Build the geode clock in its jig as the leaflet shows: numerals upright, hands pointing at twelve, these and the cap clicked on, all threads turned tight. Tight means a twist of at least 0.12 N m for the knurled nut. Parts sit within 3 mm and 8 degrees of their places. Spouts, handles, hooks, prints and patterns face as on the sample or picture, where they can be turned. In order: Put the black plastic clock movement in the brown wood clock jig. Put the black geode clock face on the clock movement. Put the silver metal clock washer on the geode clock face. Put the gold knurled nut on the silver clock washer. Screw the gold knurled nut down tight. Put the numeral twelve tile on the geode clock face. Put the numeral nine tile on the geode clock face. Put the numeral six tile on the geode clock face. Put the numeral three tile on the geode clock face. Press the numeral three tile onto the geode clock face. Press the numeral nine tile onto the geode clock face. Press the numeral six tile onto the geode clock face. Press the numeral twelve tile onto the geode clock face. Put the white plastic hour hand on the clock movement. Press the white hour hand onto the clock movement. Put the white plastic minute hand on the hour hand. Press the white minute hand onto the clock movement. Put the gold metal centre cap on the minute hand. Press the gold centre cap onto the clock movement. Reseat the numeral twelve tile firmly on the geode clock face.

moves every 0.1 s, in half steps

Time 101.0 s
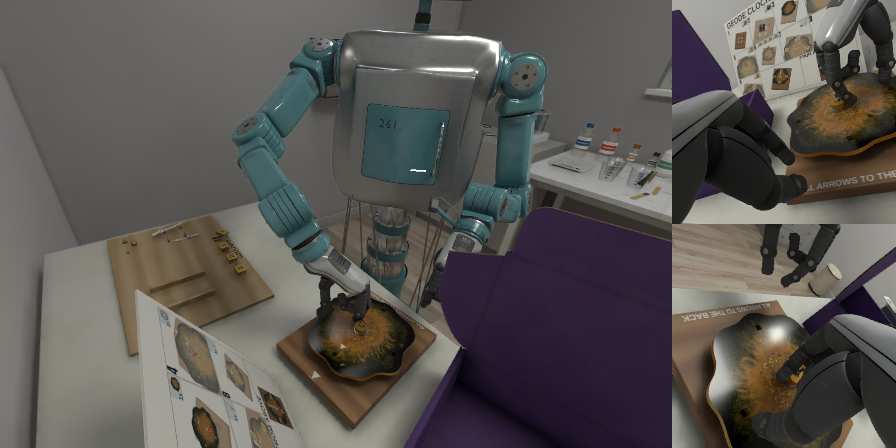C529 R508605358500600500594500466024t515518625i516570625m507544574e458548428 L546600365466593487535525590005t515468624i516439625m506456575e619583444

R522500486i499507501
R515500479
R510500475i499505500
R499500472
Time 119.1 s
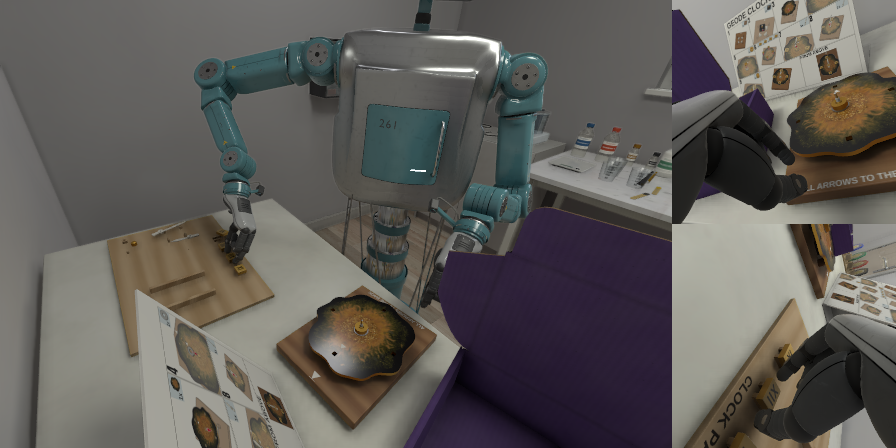C529 R441612410463589473560500420022t515521625i515572626m506543574e415526494 L546600365466593487535525590005t515468624i516439625m506456575e619583444

hold
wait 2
Rt500506500i500494500
hold
Rt500506500i500494500
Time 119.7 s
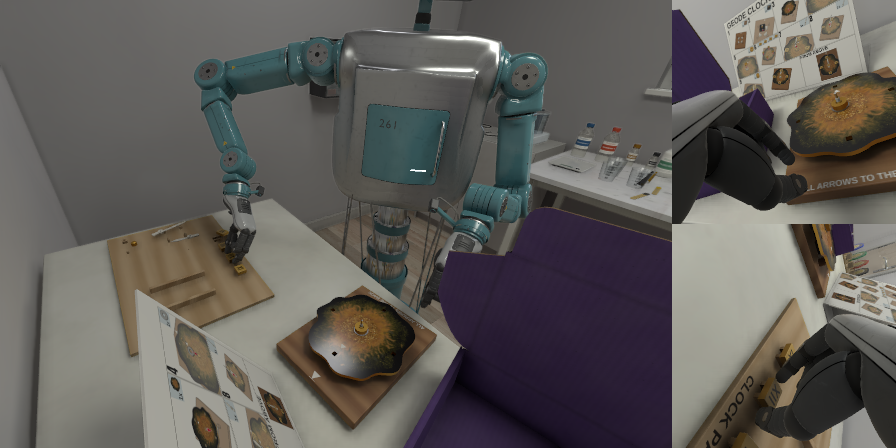C529 R441612410463589473560500420016t515525625i515568626m506543574e415527493 L546600365466593487535525590005t515468624i516439625m506456575e619583444

Rt500505500i500494500
Rt500505500i500494500
Rt500501499i500497499
Rt501505498i501494498m500500499
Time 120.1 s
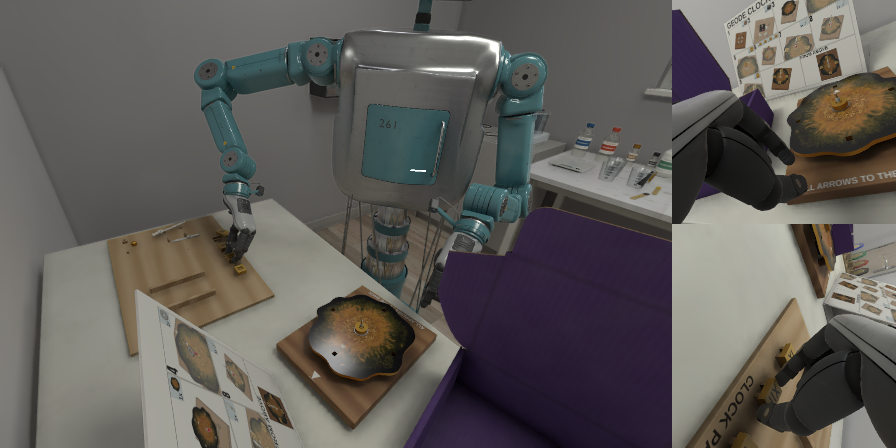C529 R441612410463589473560500420012t515527625i515565626m506543574e415526493 L546600365466593487535525590005t515468624i516439625m506456575e619583444

Rt501506498m500500497
Rt501508499
Rt500507499i500494499m500500497
Rm500500497
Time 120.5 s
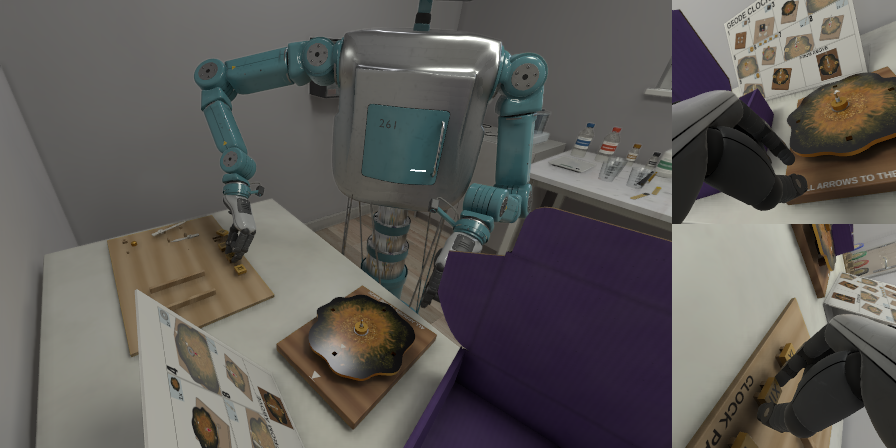C529 R440612410463589473560500420011t515528625i516565626m506544571e415526493 L546600365466593487535525590005t515468624i516439625m506456575e619583444

hold
Rm500500497
R500494500
R500486500
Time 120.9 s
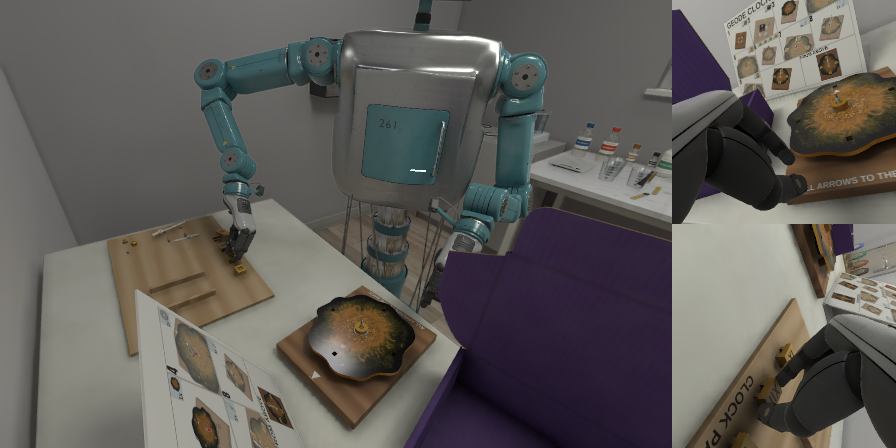C529 R441612410463589473560500420012t515528625i515565626m506544568e415526494 L546600365466593487535525590005t515468624i516439625m506456575e619583444

R502472499
R506458494
R514448484500498500500
R526444471
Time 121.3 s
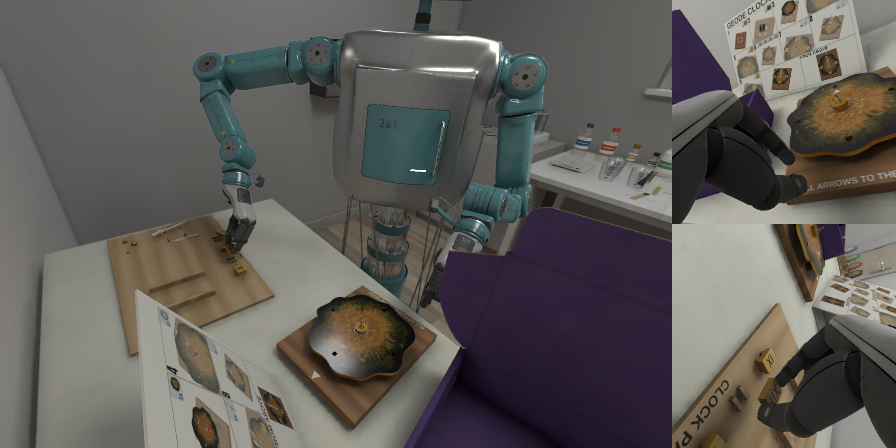C529 R442604408463589473560500420011t515528625i515565626m506544567e415522494 L546600365466593487535525590005t515468624i516439625m506456575e619583444

R542448454500496500500
R557458437e502532448
R567472423500494500500
R577486412500494500500
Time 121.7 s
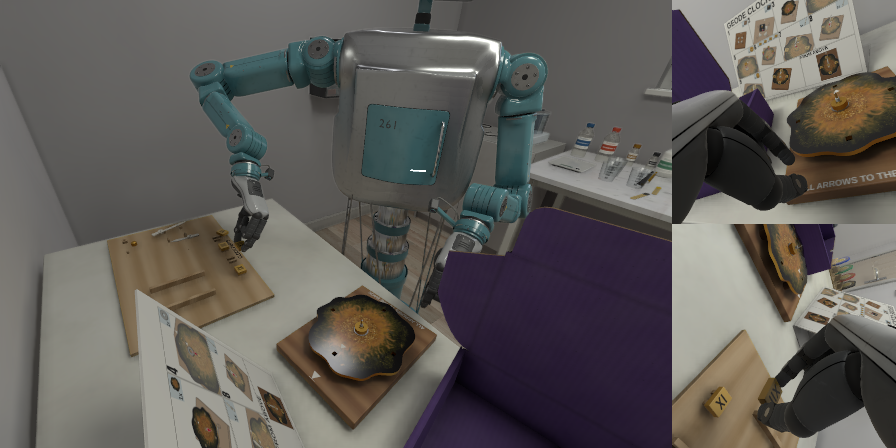C529 R453595396464589472562500422011t515528625i515565626m506544567e415528484 L546600365466593487535525590005t515468624i516439625m506456575e618583444

R582496409500494500500
R585498407500494500500
R584500405500494500500
R584500405500494500500
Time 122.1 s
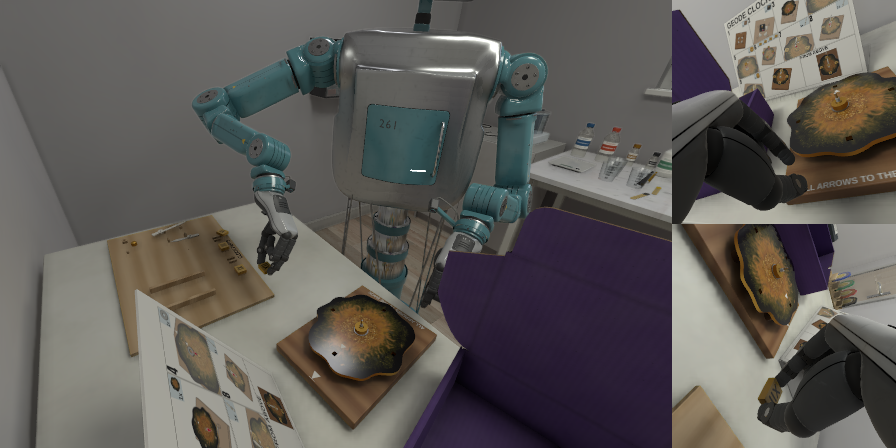C529 R471594376466589471566501425011t515528625i515565626m506544567e425542462 L546600365466593487535525590005t515468624i516439625m506456575e618583444

R583500408500494500500
R583498408498494501500e571514404
R582500409498494501500
R579502413500494500500
